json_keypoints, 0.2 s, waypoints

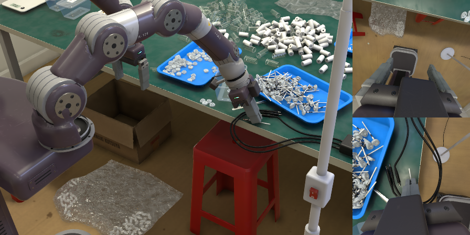R 567 -395 17, 13 -39 -91, -96 -28 -1, 3. L 409 -57 119, 0 0 -100, 0 -100 0, 94. Camera -429 -961 900, 60 53 -61, 62 -78 -7
{"right": {"points": [551.4, -347.7, 125.9, 577.6, -391.8, 16.8, 555.4, -398.4, 16.6]}, "left": {"points": [409.6, -57.4, 238.8, 409.5, -114.3, 118.7, 409.5, -0.3, 118.9]}}

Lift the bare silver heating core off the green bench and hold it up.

{"right": {"points": [549.1, -348.0, 129.6, 575.5, -391.0, 20.1, 552.9, -397.7, 19.8]}, "left": {"points": [404.8, -61.1, 242.3, 413.1, -122.8, 125.0, 409.2, -9.0, 120.2]}}
